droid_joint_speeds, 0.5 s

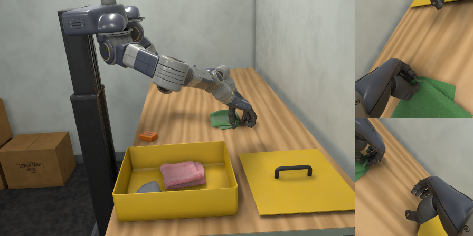R joints 46 79 -113 97 38 -44 64, 531 -148 90, 3 1 -100, 97 24 4, 46, tips 15 17 124, 21 78 125, 4 77 125, -13 77 122, -28 80 110. L joints 6 31 -33 72 18 -71 -3, 549 52 23, -14 8 -99, -87 47 16, 4, tips 17 -41 121, 21 -59 124, 4 -61 123, -12 -60 122, -28 -62 109. Torso joints 627. Base. Camera 325 -1381 639, -4 93 -38, 100 1 -8

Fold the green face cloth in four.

[0.00, 0.00, 0.00, 0.00, 0.00, 0.00, 0.00, 0.52, 0.000, 0.000, 0.000, 0.000, 0.000, 0.000, 0.000, 0.000, 0.000, 0.000, 0.000, 0.000, 0.000, 0.000, 0.000, -0.01, 0.03, 0.00, -0.02, 0.01, -0.07, 0.01, 1.00, 0.000, -0.005, -0.001, -0.001, 0.005, -0.001, 0.000, 0.005, 0.000, 0.000, 0.005, 0.000, 0.000, 0.005, 0.000, 0.000, 0.000, 0.000, 0.000]
